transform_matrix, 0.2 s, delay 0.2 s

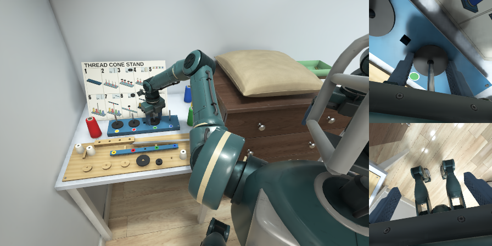R 352 -21 1063, 0 0 -100, 0 -100 0, 110. L 342 638 797, 0 0 -100, 94 -34 0, 56. Base. Camera -216 168 1417, 66 35 -66, 50 -87 4
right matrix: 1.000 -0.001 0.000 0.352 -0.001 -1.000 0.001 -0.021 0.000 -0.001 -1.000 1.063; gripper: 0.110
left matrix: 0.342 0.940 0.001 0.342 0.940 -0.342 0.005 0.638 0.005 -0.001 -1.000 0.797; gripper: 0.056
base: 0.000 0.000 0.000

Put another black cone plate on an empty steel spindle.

left matrix: 0.343 0.940 0.001 0.342 0.939 -0.343 0.005 0.638 0.005 -0.001 -1.000 0.797; gripper: 0.067
